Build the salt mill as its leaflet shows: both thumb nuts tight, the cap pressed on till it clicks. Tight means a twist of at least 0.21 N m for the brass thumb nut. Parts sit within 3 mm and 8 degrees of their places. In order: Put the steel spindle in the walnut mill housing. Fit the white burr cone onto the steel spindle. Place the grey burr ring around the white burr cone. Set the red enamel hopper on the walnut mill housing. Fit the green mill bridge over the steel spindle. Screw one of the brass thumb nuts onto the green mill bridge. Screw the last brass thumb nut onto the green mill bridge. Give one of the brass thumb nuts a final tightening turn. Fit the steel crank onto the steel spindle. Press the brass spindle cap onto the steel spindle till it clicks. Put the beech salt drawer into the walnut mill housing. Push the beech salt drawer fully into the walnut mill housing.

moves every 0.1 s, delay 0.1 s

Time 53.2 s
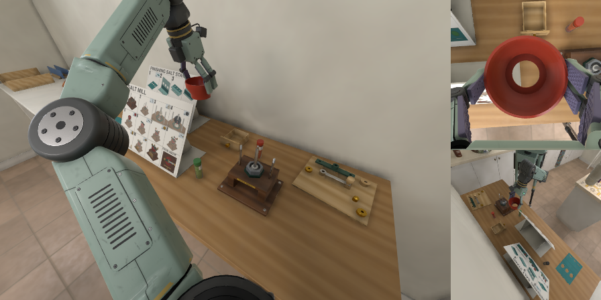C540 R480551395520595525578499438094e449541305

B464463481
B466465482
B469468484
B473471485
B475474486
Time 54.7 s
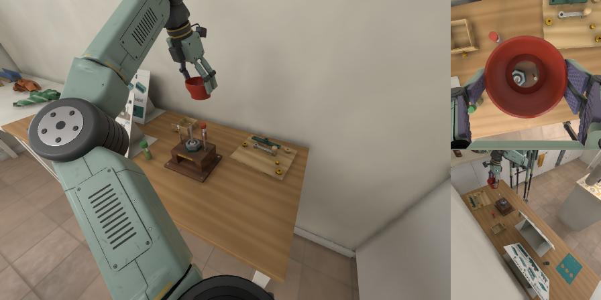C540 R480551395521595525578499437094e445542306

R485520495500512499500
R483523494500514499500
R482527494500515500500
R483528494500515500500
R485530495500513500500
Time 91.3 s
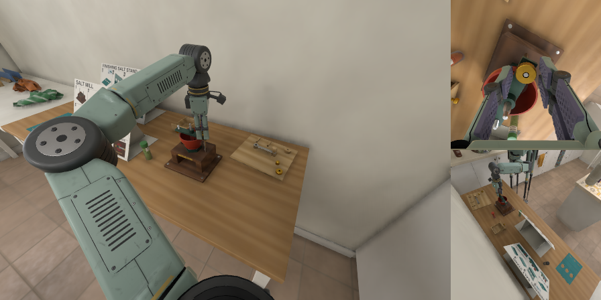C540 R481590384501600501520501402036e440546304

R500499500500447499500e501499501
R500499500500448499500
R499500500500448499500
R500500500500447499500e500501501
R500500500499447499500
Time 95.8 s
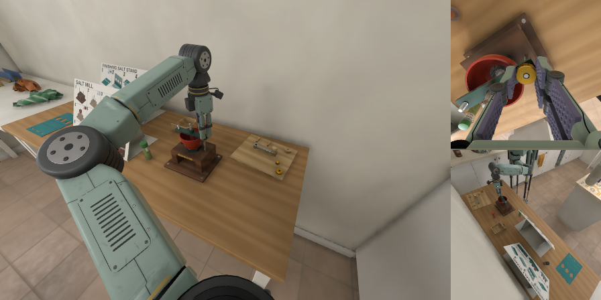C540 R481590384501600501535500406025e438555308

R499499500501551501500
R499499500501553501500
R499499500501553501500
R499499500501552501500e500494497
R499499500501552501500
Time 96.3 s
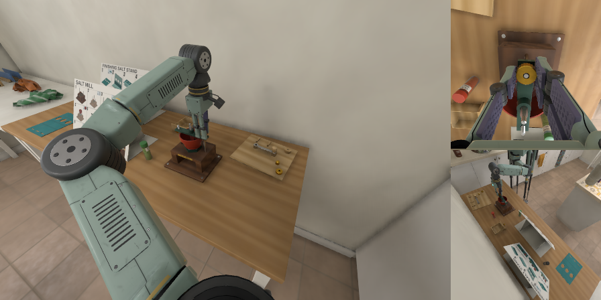C540 R481591384501600501442501418025e439555307

R498499500501553501500
R498499500501552501500
R499499500501552501500
R499499501501549501500
R499499501501530501500
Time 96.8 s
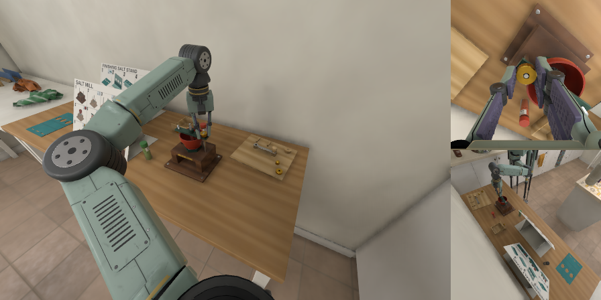C540 R481591384501600501400501502025e438558309

hold
hold
R499499501500500501500
hold
hold
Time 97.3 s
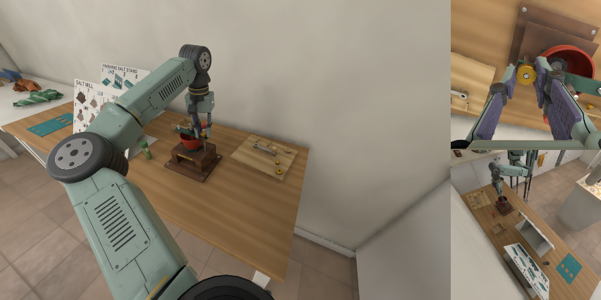C540 R481591384501600500402501521025e438558309

R499499501501499500515
R499499501501499500511
hold
hold
R500500500500497500500e501493499
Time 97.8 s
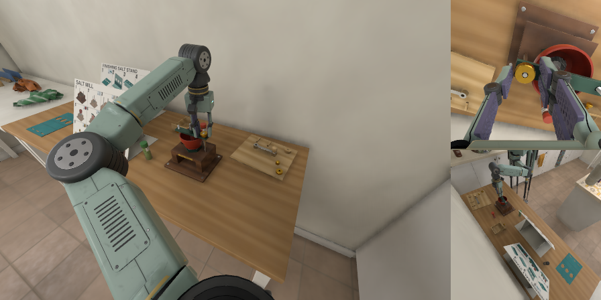C540 R481590384501600501402501520037e438558309

R500500500500479500500e501481493
R500500499500459500500
R500499499500449499500
R500500500500447499500
R500500500499448499500
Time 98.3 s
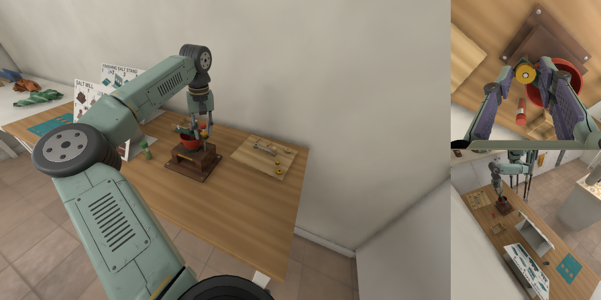C540 R481590384501600501408501460037e439551306

R500500500499448499500
R500500500500449499500
R499500500500448500500
R500500500500447500500
R500499500500448499500
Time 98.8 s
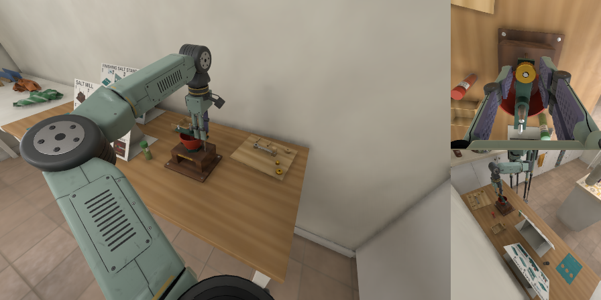C540 R481590384500600501481501402037e440546304

R500499500500447499500e501496498
R500500500500447499500
R500501501500448499500e499504502
R500500500500449499500
R500500500499449499500e501499500
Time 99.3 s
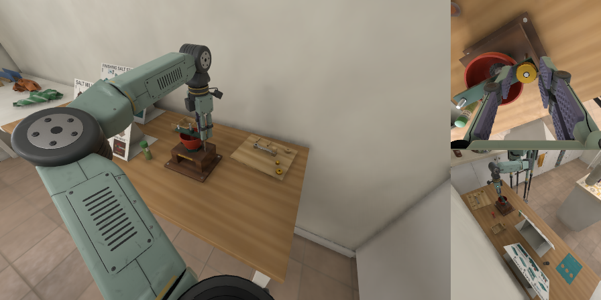C540 R481590384501600501571500429037e440544304

R500499500499447500500e500503502
R500500500500448500500
R500501500500448500500e499500499
R500500499500448499500e499503500
R500500500500448499500
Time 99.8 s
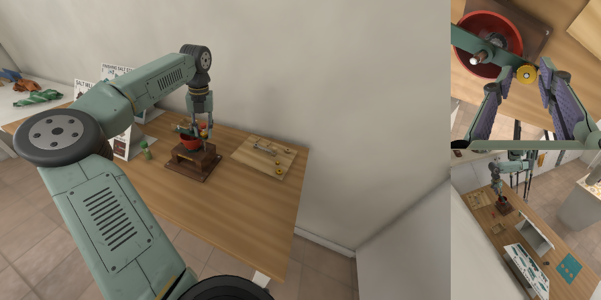C540 R481590384500600501598499520037e440545304

R500500500499448499500e500502501
R500499500499448499500
R500500500500449500500e501496499
R499500500500447500500e499501500
R500500500500447499500e499502501
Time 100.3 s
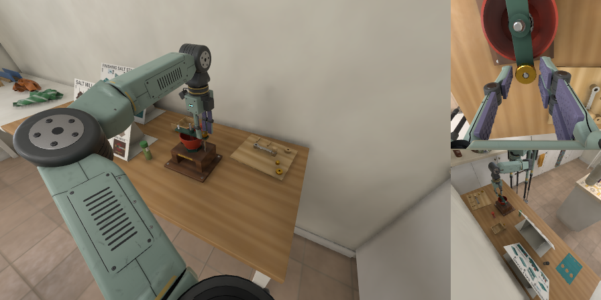C540 R481590384500600501539499592037e440544304

R500501500500448499500e501499501
R500500500499448500500e500502501
R500500500499451499500
R500500500500469499500
R500500500500489500500
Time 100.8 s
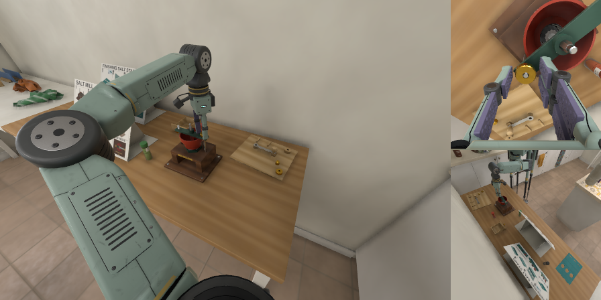C540 R481591384501600501450500587037e440544303

hold
R500500500500500500464
hold
hold
hold
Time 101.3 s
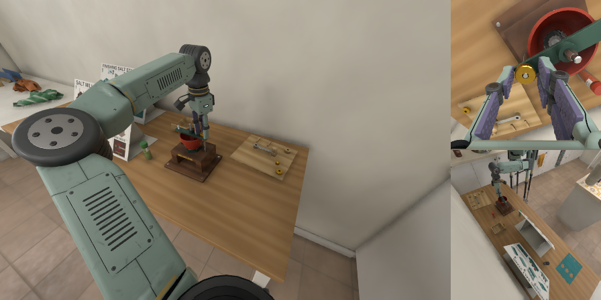C540 R481591384501600501447500585027e441544303

hold
hold
R500500501500504500500
R500500501500522500500
R500500501501541501500
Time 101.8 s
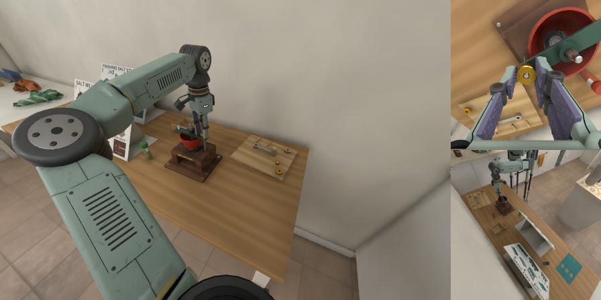C540 R481591384501600501452500588025e440545304

R500500501501550501500
R500500501501551500500
R500500501501551500500e497514505
R500500501501552500500
R500500500501552501500
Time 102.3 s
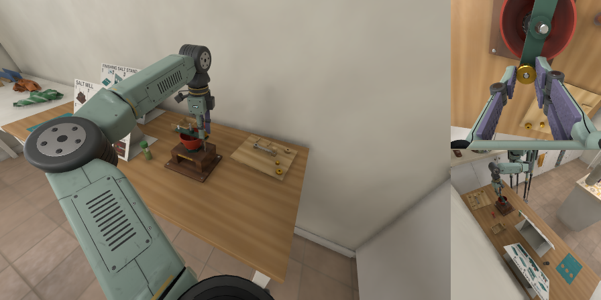C540 R481590384501600500541499591025e439551306

R500499500501551501500
R500499500501551500500
R500499500500552500500
R500499500500551500500
R500499500500550501500e501496499
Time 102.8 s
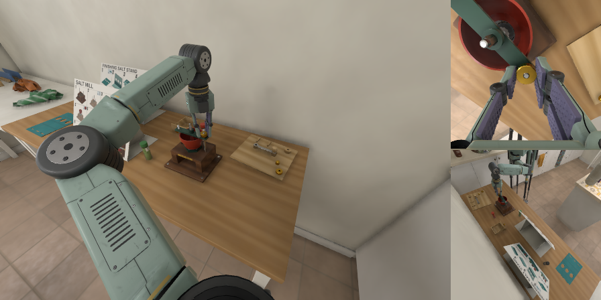C540 R481590384501600501598499518025e439555308

R500499499500552501500
R500499499501552501500
R500499499500552501500e499504500
R499499499500552501500e501495499
R499499499500552501500
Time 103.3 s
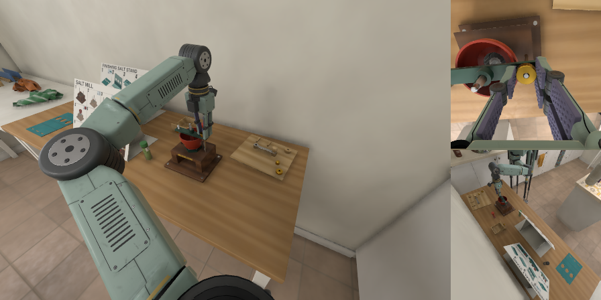C540 R481590384501600501571500430025e439554307

R499499499500547501500
R499499499500530501500
hold
R499499499500502501500
hold
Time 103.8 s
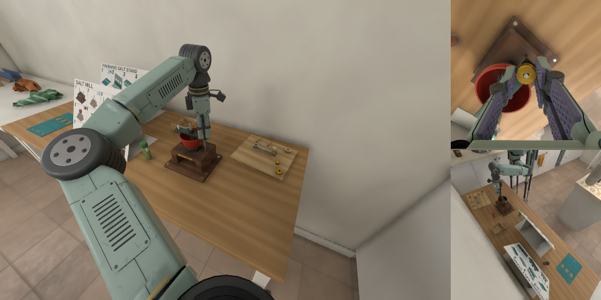C540 R481590384501600501523501403025e439556308

hold
R498499499500499500515
R498499499500499500514
hold
hold
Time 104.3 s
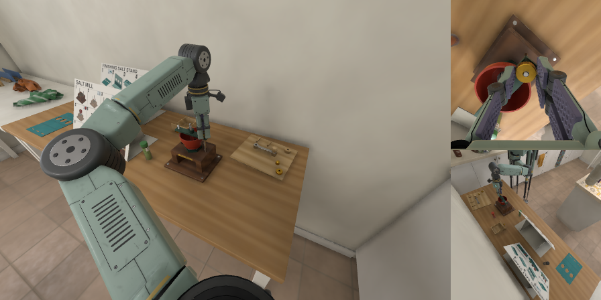C540 R481590384501600501523501403036e438556308

R501501501500497501500
R501500501500483500500
R500500500500467500500
R499500500500460500500
R500500500500462499500
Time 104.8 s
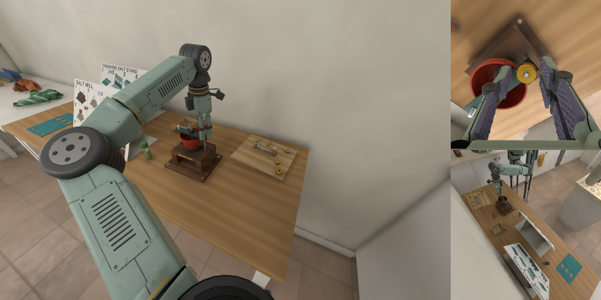C540 R481590384500600501554501416040e439553307

R500500500500475499500
R500500500
hold
hold
R500493500
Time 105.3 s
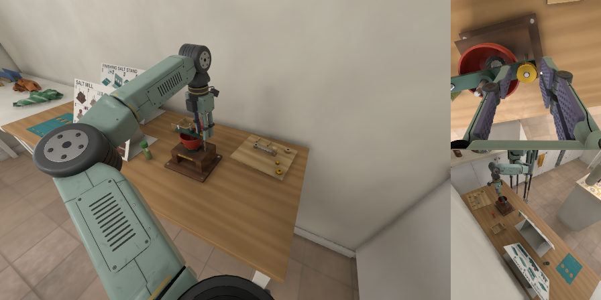C540 R481590384501600501576500435040e439552307

R501486500
R504477500501500500500
R508472500503500500509
R516471500507499500500
R524476501510498500500
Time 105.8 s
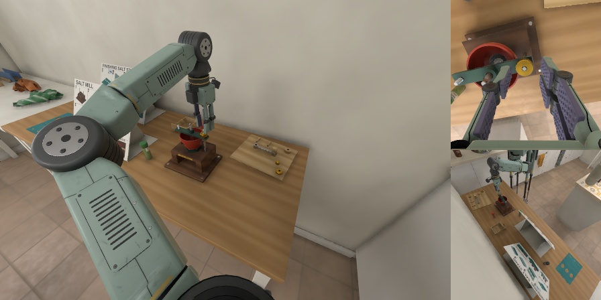C540 R483580384501600504576502435044e441546306

R532485500513497499500
R539493500515497499500
R544502497513497499500e501502502
R547509495510497499500e505510512
R547515494504497499500e512509517
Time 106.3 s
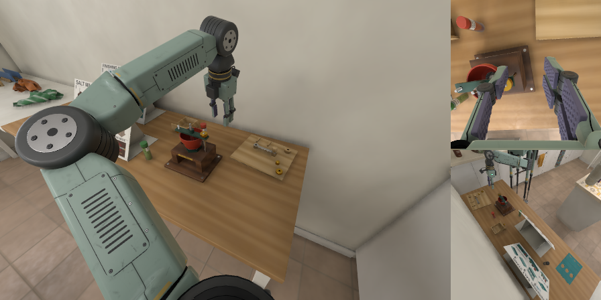C540 R503575383501596527579516441049e443545307

R546519491498497499500
R545522489494496499500
R543524489492496499500
R542526488491497499500
R542527488491497499500
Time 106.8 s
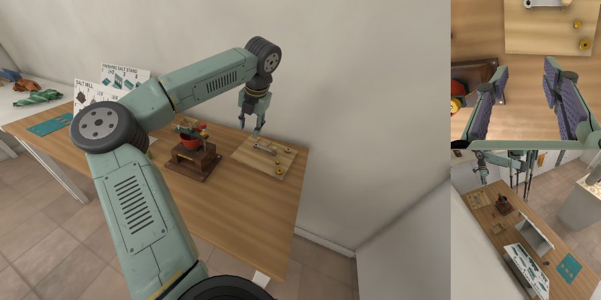C540 R528586378500598521583512446049e455547318

R542528487491497499500
R541528488491497500500
R537530489492497500500
R533533490493498499500
R526533492495498499500
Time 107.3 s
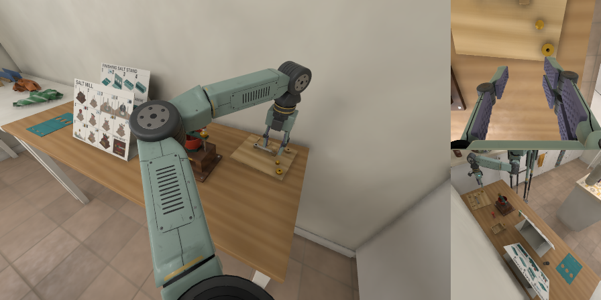C540 R549602371499600505586503450049e471553328

R519531494497499499500
R511523497
R505515498499500499500
R502507499
R500502500
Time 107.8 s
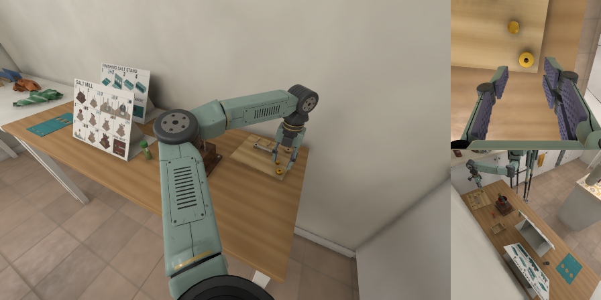C540 R557615369500600500587500451049e475559331

hold
hold
R500508501
R500516501
R500520500
R500520500
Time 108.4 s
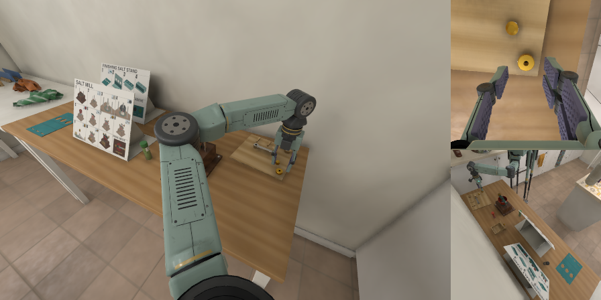C540 R557620369500600500587500451049e474561332

R500519500
R500515500
R500509500
R500505500
hold
